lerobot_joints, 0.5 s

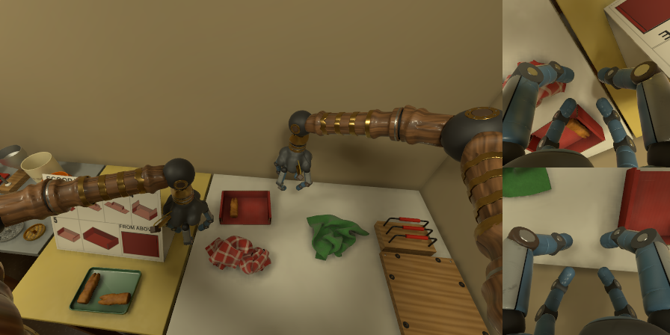R joints 26 90 -113 83 94 -67 7, 752 -105 137, 0 0 -100, 65 76 0, 63, tips 0 -41 179, 41 0 179, 0 42 179, -40 0 178. L joints 61 73 -107 126 64 -92 -9, 516 251 130, 0 9 -100, -22 97 9, 54, tips 0 37 179, 37 0 179, 0 -37 179, -37 0 179. Torso joints 478. Base. Camera 119 8 864, 69 5 -72, 8 -100 0
{"right_j1.pos": 25.6, "right_j2.pos": 90.3, "right_j3.pos": -113.2, "right_j4.pos": 82.5, "right_j5.pos": 93.5, "right_j6.pos": -66.8, "right_j7.pos": 6.8, "right_grip.pos": 32, "right_thumb_x.pos": 0.0, "right_thumb_y.pos": -40.6, "right_thumb_z.pos": 178.7, "right_index_x.pos": 41.2, "right_index_y.pos": 0.0, "right_index_z.pos": 179.3, "right_middle_x.pos": -0.4, "right_middle_y.pos": 41.6, "right_middle_z.pos": 179.5, "right_ring_x.pos": -40.5, "right_ring_y.pos": 0.2, "right_ring_z.pos": 178.4, "left_j1.pos": 61.0, "left_j2.pos": 72.5, "left_j3.pos": -106.7, "left_j4.pos": 125.7, "left_j5.pos": 64.0, "left_j6.pos": -92.0, "left_j7.pos": -9.3, "left_grip.pos": 28, "left_thumb_x.pos": 0.0, "left_thumb_y.pos": 37.0, "left_thumb_z.pos": 179.0, "left_index_x.pos": 37.3, "left_index_y.pos": -0.3, "left_index_z.pos": 178.7, "left_middle_x.pos": -0.4, "left_middle_y.pos": -37.0, "left_middle_z.pos": 178.8, "left_ring_x.pos": -36.6, "left_ring_y.pos": 0.5, "left_ring_z.pos": 178.9, "t1.pos": 478.2, "forward.pos": 0.0, "left.pos": 0.0, "turn_left.pos": 0.0}

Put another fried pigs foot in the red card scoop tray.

{"right_j1.pos": 25.6, "right_j2.pos": 90.4, "right_j3.pos": -113.2, "right_j4.pos": 82.5, "right_j5.pos": 93.6, "right_j6.pos": -66.9, "right_j7.pos": 6.7, "right_grip.pos": 32, "right_thumb_x.pos": 0.0, "right_thumb_y.pos": -40.2, "right_thumb_z.pos": 178.8, "right_index_x.pos": 40.8, "right_index_y.pos": 0.4, "right_index_z.pos": 179.2, "right_middle_x.pos": -0.3, "right_middle_y.pos": 41.2, "right_middle_z.pos": 179.4, "right_ring_x.pos": -40.6, "right_ring_y.pos": 0.1, "right_ring_z.pos": 178.4, "left_j1.pos": 77.5, "left_j2.pos": 78.3, "left_j3.pos": -115.7, "left_j4.pos": 135.8, "left_j5.pos": 64.1, "left_j6.pos": -84.2, "left_j7.pos": -33.0, "left_grip.pos": 28, "left_thumb_x.pos": 0.0, "left_thumb_y.pos": 37.2, "left_thumb_z.pos": 179.2, "left_index_x.pos": 36.6, "left_index_y.pos": 0.0, "left_index_z.pos": 178.9, "left_middle_x.pos": -0.5, "left_middle_y.pos": -37.2, "left_middle_z.pos": 178.8, "left_ring_x.pos": -37.1, "left_ring_y.pos": 0.8, "left_ring_z.pos": 178.8, "t1.pos": 477.1, "forward.pos": -0.1, "left.pos": 0.1, "turn_left.pos": 0.0}
